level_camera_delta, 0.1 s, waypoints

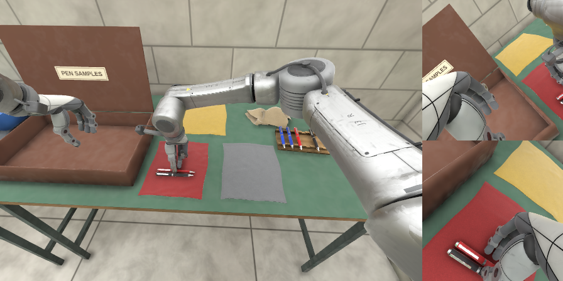R -126 527 419, -2 91 -42, 5 42 90, 20, tips 16 33 134, 26 69 135, 7 68 135, -11 44 67. L -348 339 379, 0 100 0, -14 0 -99, 39, tips 14 -23 134, 25 -78 136, 6 -78 135, -11 -79 131. Base. Camera 1372, 0 69 73, 100 0 0

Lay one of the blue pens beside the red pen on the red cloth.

R500497500500500500501t500500500i500500500m500501500r500499503 L500500500500499500501t500501500i500500500m500500499r500499500 B500500500
